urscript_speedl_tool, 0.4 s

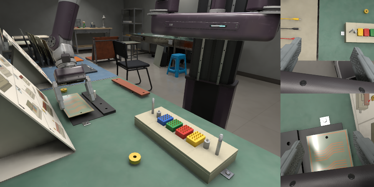R -216 266 540, 32 84 -44, -81 0 -59, 94. L 391 -28 262, -51 82 -28, -47 1 88, 94. Base. Camera 324, 1 39 92, 100 -2 0

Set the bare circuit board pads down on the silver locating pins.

speedl(in_tool([-0.001, -0.002, 0.007, 0.00, 0.00, 0.00]), a=5) # right
rq_move(1) # right
speedl(in_tool([0.000, 0.000, 0.000, 0.00, 0.00, 0.00]), a=5) # left
rq_move(0) # left
set_base([0.000, 0.000, 0.000])
